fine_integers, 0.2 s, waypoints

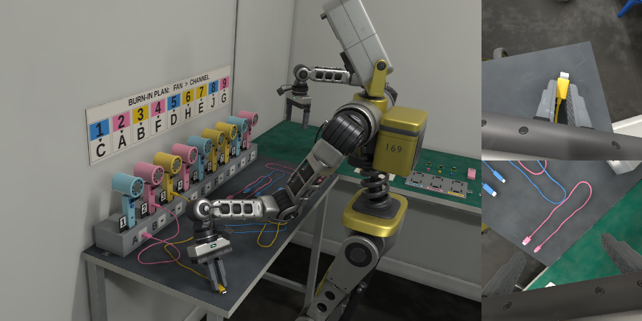R 405 -358 226, 0 0 -100, 83 -55 0, 110. L 252 494 15, -46 20 -86, 39 92 0, 16. Base. Camera -254 1376 808, 43 -82 -39, -87 -49 6
40478,-35791,22639,-27624,-14876,2,11000,25209,49429,1542,-5223,-25682,-1394,1592,0,0,0

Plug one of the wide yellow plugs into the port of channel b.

40488,-35766,22615,-27630,-14881,10,11000,25185,49447,1348,-5272,-25700,-1362,781,22,3,-5
